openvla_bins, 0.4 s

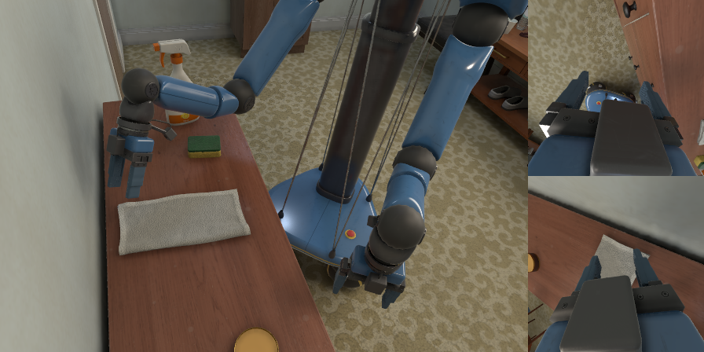R -313 24 789, -25 94 22, -78 -33 53, 60. L 206 247 752, -11 72 68, -96 -26 12, 94. Camera 737, 8 -68 -73

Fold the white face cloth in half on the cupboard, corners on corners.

130 121 120 128 128 128 163 128 128 128 128 128 128 255
